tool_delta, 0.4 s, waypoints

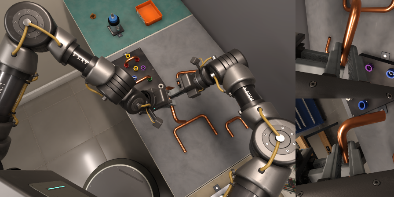R 73 719 269, -72 67 -18, 65 74 17, 13. L 74 721 236, 65 74 16, -72 67 -18, 13. Base. Camera 1745, -2 94 34, 100 2 0

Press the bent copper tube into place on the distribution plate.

R500500497500500500513 L500500500500500500487 B500500500
